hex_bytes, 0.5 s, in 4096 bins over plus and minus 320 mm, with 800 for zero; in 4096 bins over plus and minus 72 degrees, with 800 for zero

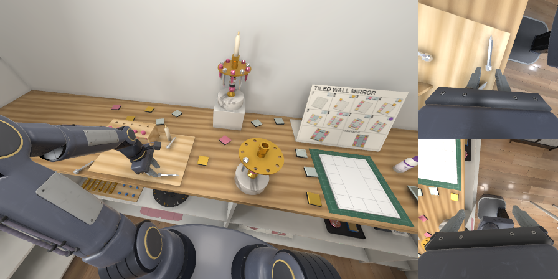R 499 312 -1, 0 100 0, 7 0 -100, 110. L -234 593 337, 26 97 1, 3 0 -100, 33. Base. Head 8 49. Camera 1504, 0 75 66, 100 0 0

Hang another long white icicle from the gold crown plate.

8008008008008008000007D68028AA800800800B23800800800800800
